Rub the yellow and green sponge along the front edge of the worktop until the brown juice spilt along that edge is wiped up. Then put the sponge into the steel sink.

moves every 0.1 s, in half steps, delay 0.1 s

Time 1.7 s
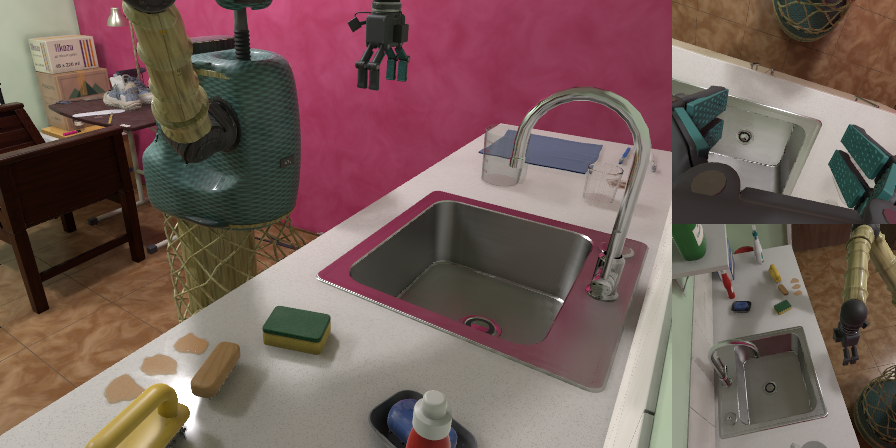C526 R528552539500600500559500581112e421497483

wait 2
R502500493500504500500
R502500482501510499500
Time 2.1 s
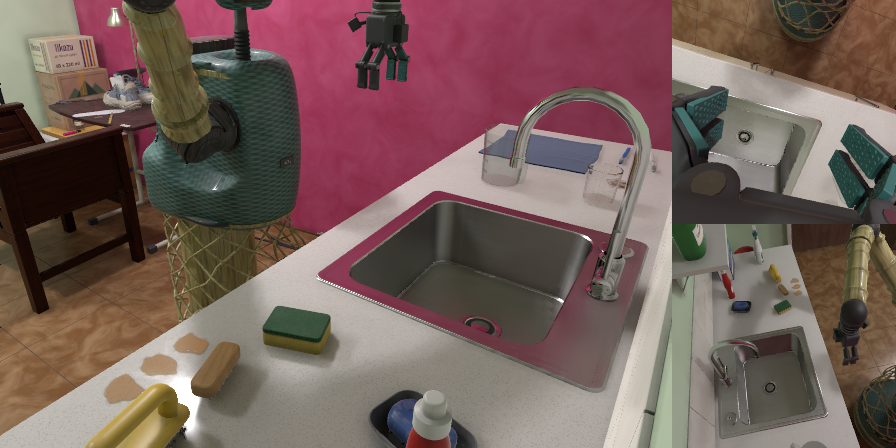C526 R528552539500600500559500581112e421497483

R504500469500518497500e491514484
R507500458500526497500e489520480
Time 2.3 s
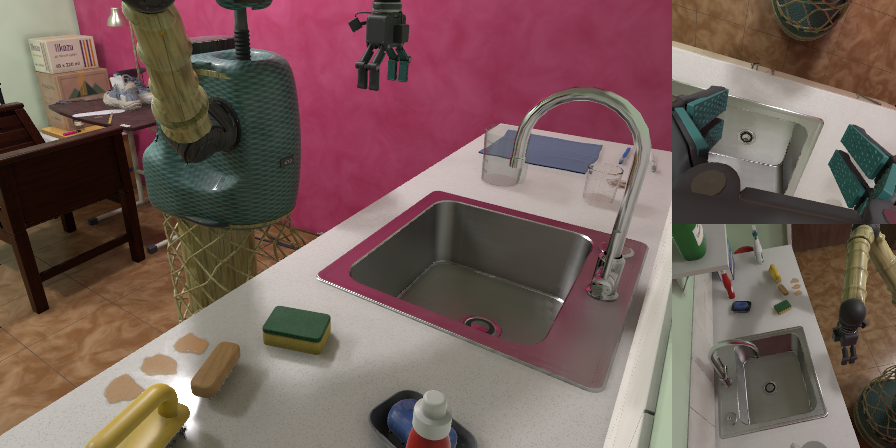C526 R528552538500600500561500580112e421497482

R509502445502532496500e487522477
R508502435502538496500e480526473
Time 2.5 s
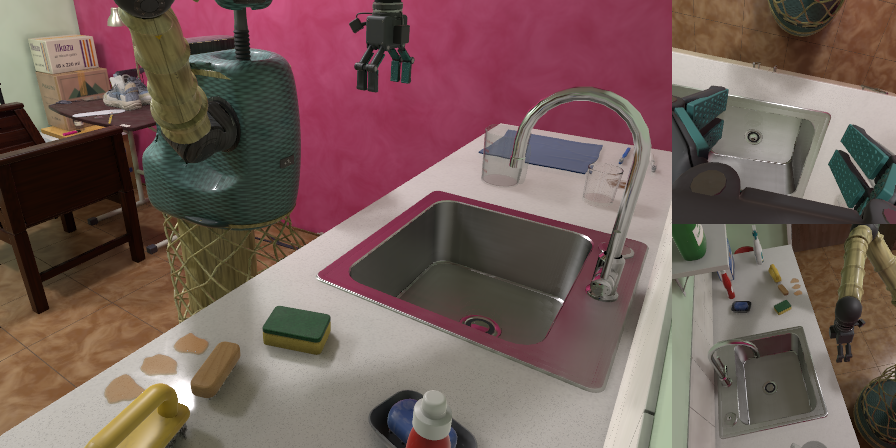C526 R528552532501600501569499573112e420499480

R504504422502544496500e477530470
R504508411504550496500e474534467
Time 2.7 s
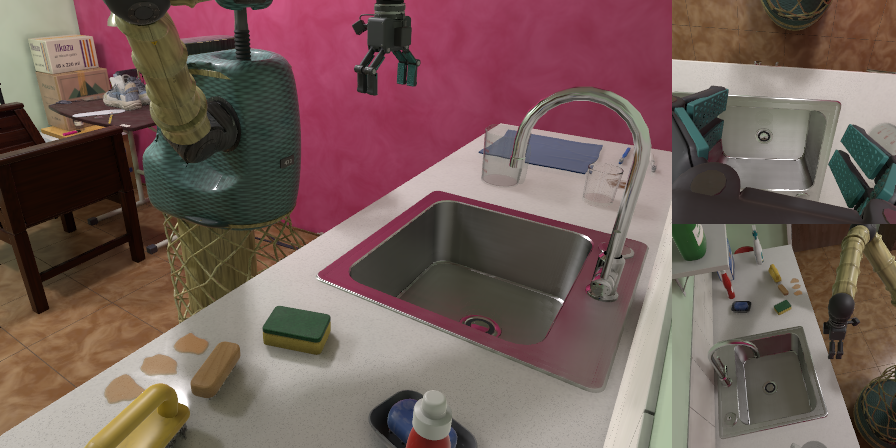C526 R529552525503600501578497562112e417502477

R503512401504556496500e470538465
R499516391503562497500e466544464
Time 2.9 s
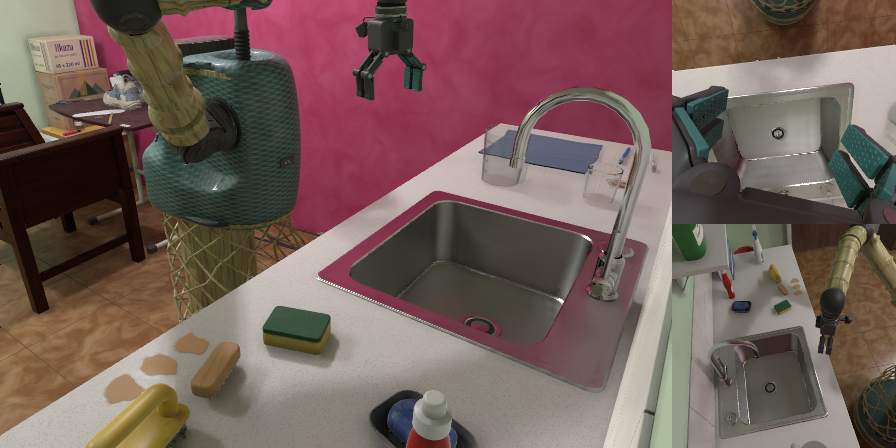C526 R529553516505600502588495547112e415506473

R492522384503566497500e463548464
R487528375503568497500e460550463
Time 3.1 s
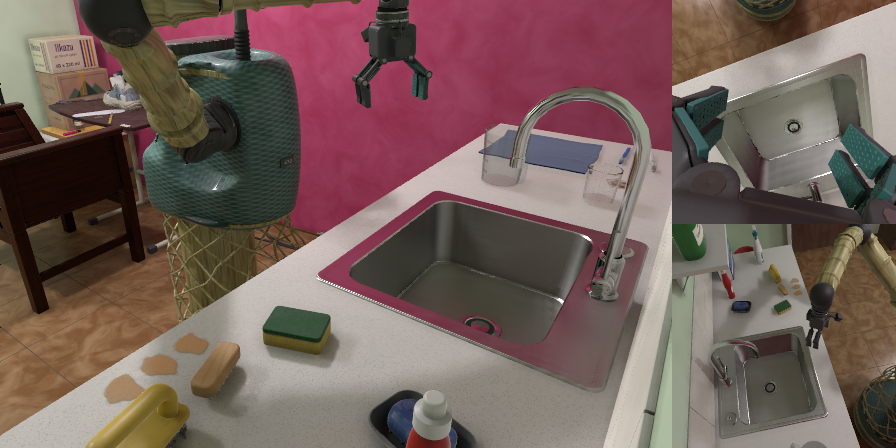C526 R529555504506600502597493525112e411510469

R481532372503572497500e457552463
R476538369504574499500e456554465
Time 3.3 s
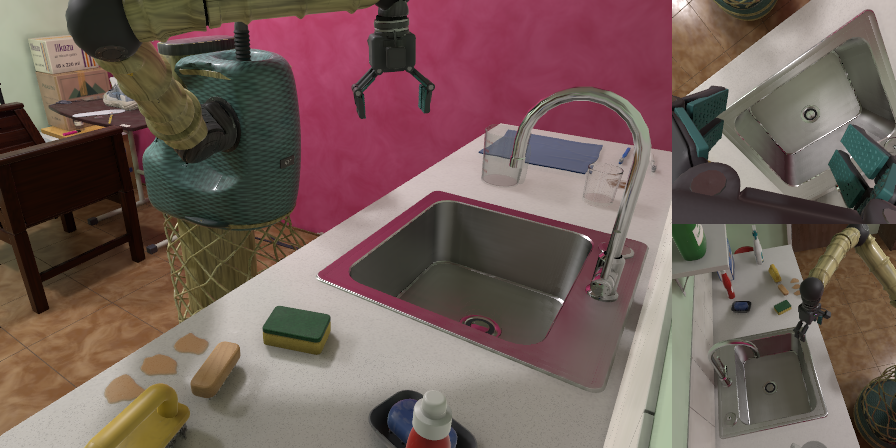C526 R528558491508600502600492500112e407516465

R468546368504576499500e456556468
R461550369504576502500e453558470
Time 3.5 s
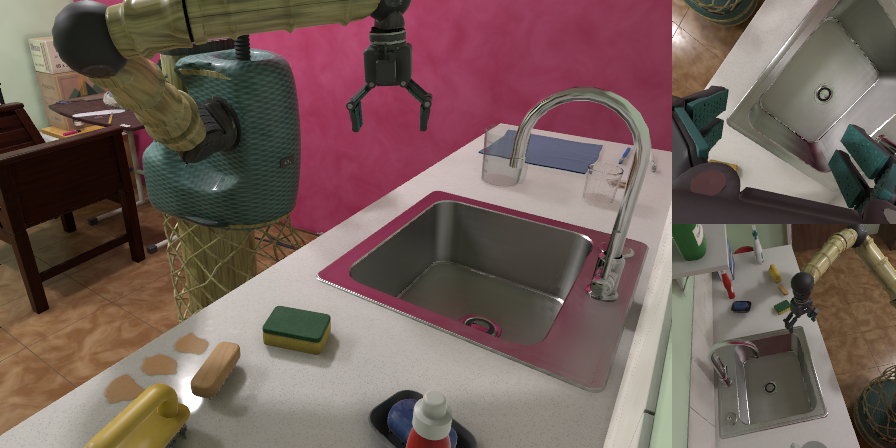C526 R525562477509600502596492472112e402522462

R453556371504576502500e454560472
R448558375503574503500e453556476
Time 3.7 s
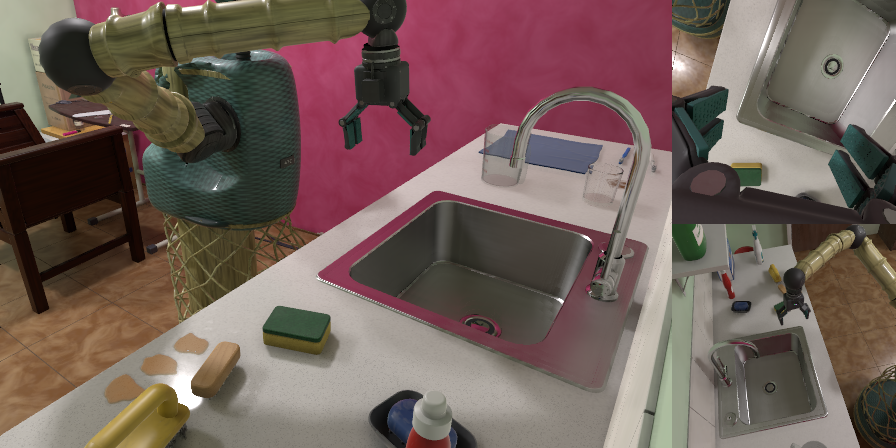C526 R521567462509600502584493446112e397528458

R444562382501572504500e454554480
R441562391503570506500e457552483
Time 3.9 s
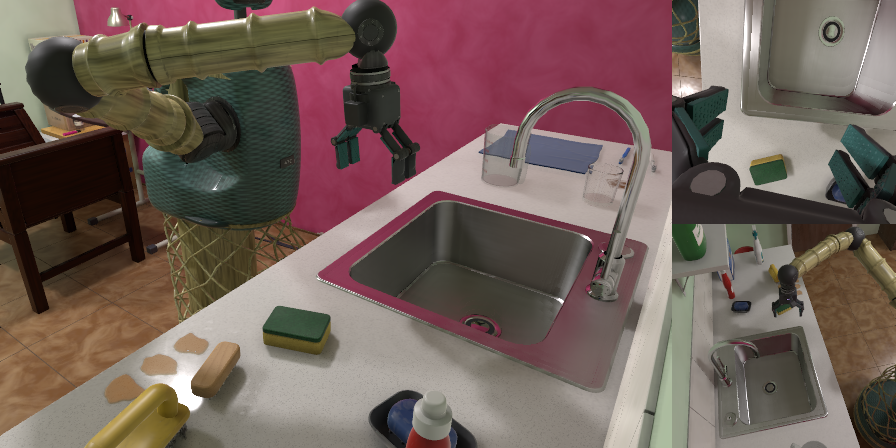C526 R515574449509600501565495425112e392534455

R438562399503568506500e455550487
R438562408501562504500e459548489
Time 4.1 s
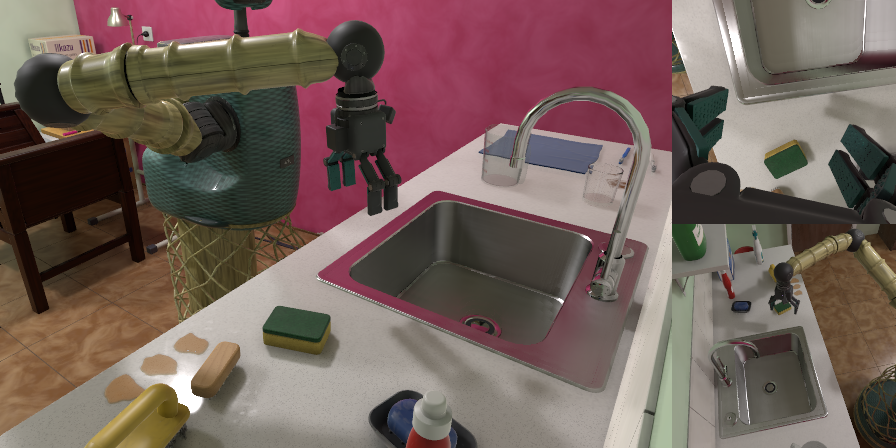C526 R511579439507600501549497413112e387540454

R437560419500556506500e462544492
R443554430500552506500e466538493
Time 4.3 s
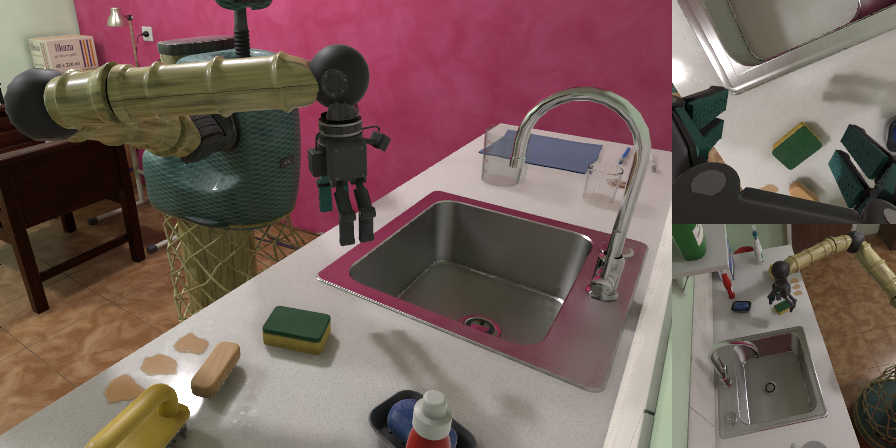C526 R504586429506600501526499403112e383546452

R448548442500546506500e470536495
R452542452500538506500
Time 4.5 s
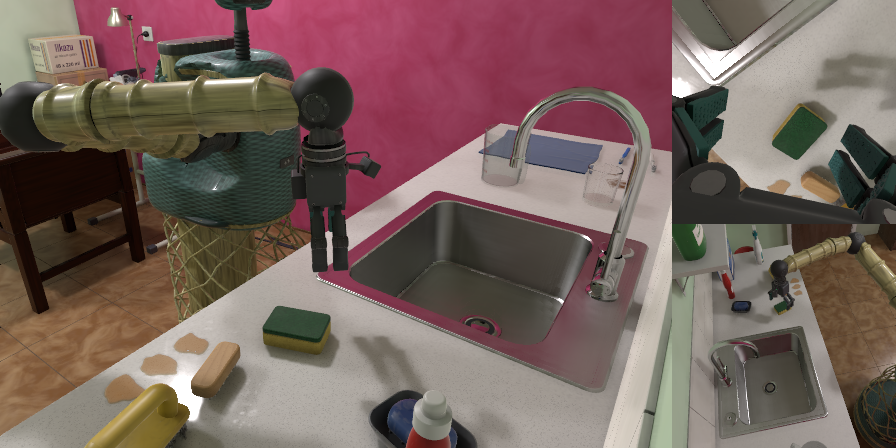C526 R496594418504600500501500400112e379550452

R460534461500530503500
R470526471500524503500
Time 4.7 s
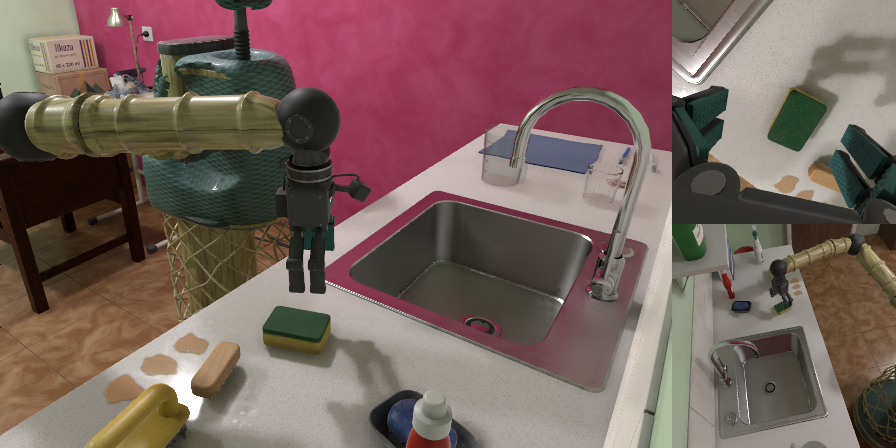C526 R490599413502600501486501401112e376553451

R478518482500516503500
R489510491499508501500
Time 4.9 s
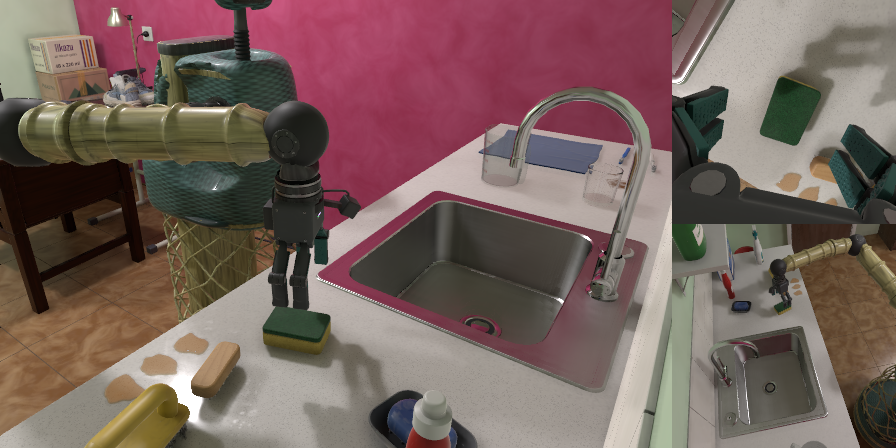C526 R487602409501600501477501403112e374555451

hold
R501498501499500501500
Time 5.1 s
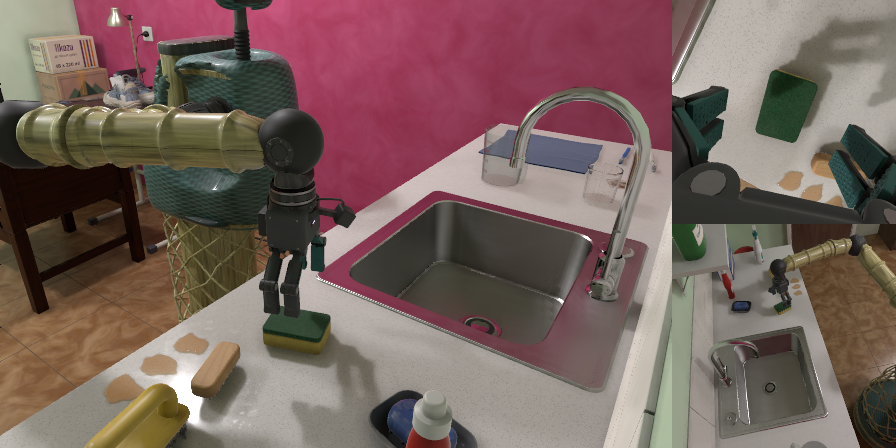C526 R485603408500600501474501404112e373556451

hold
hold
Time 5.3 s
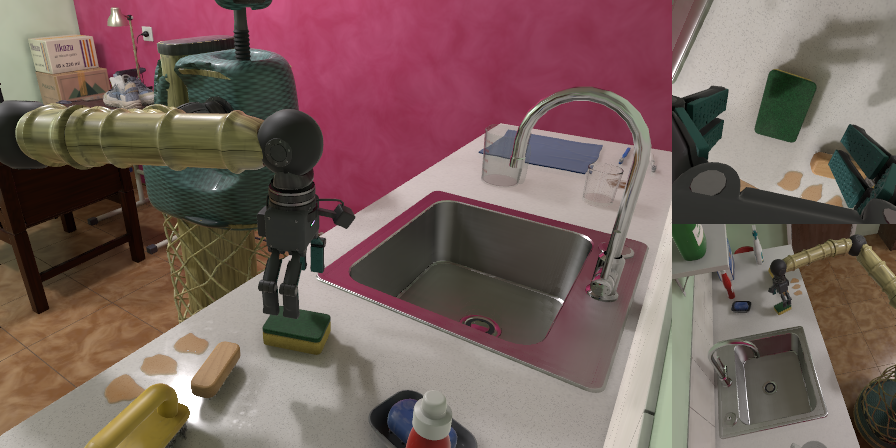C526 R485603408500600500473500404112e373556451

R500498503
hold
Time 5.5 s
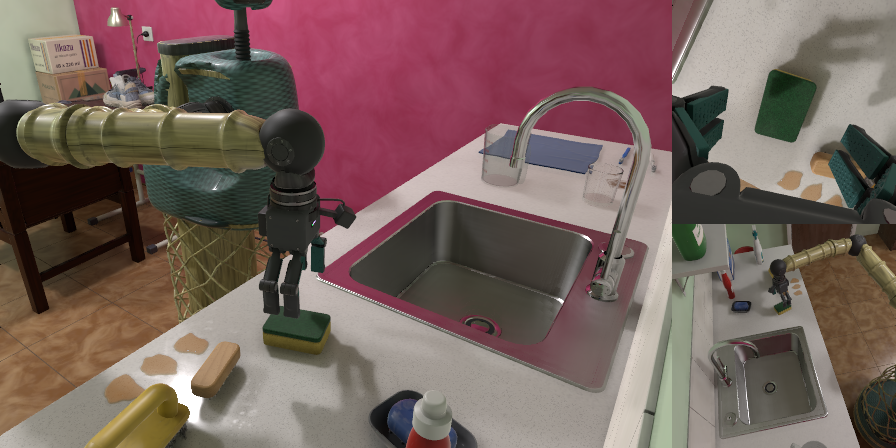C526 R485603408500600500473500404112e374556451

R501496504
hold
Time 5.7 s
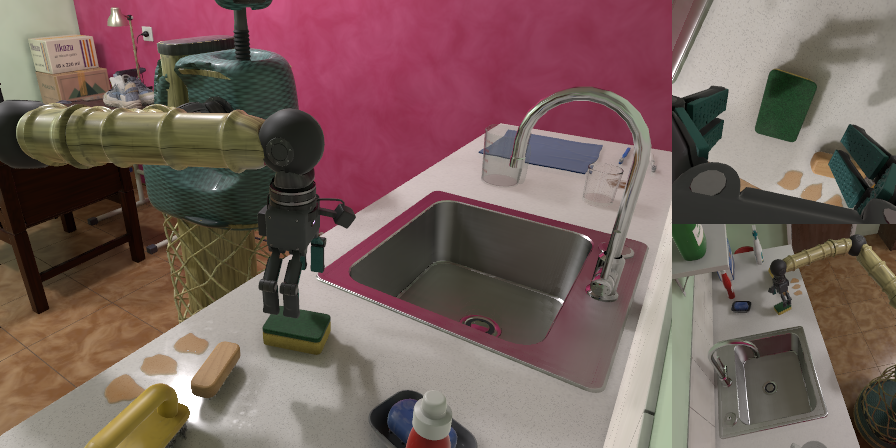C526 R485603408500600500473500404112e374556451

hold
R500502503500500500494
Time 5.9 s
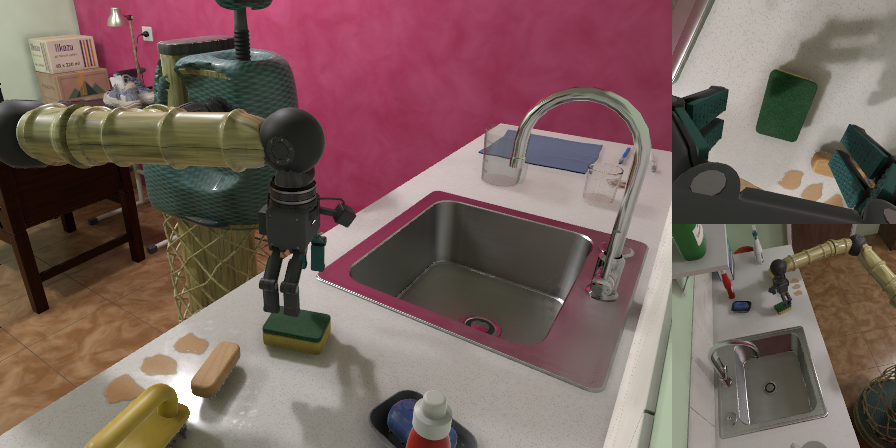C526 R485603408500600500473500404112e374556451

R500520503
R500542500500502500488
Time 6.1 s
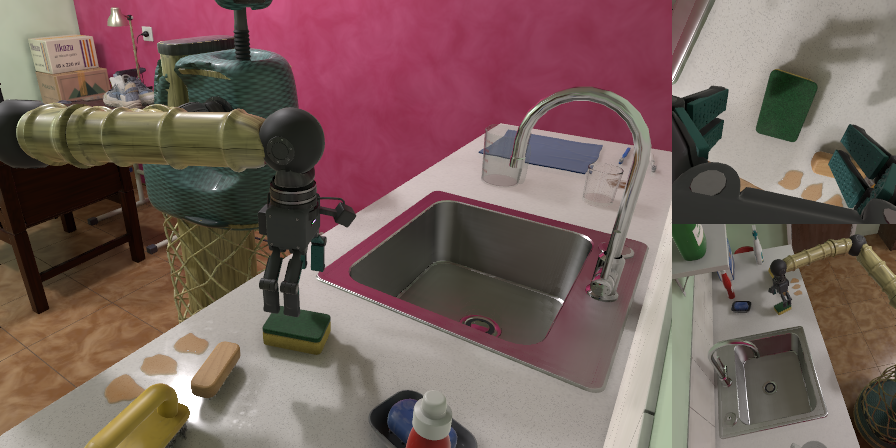C526 R485603408500600500473500404110e373556451

R500556500
R500560500500500500496
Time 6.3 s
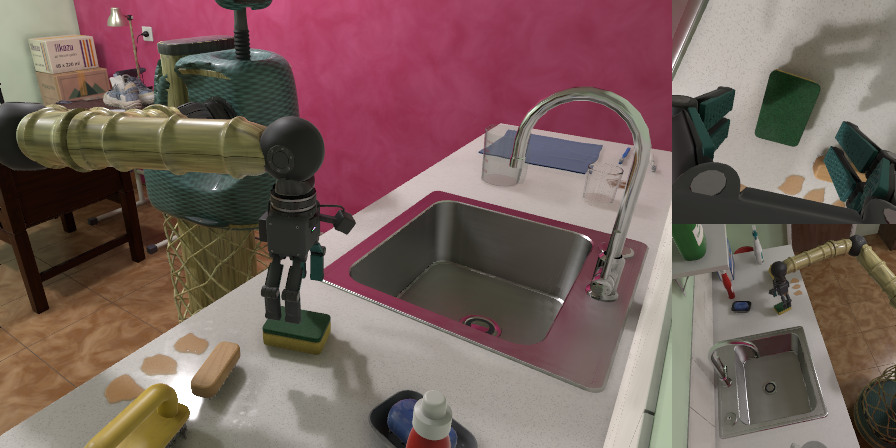C526 R485607408500600500473500404098e373557451

R499550501
R500536503500500500460
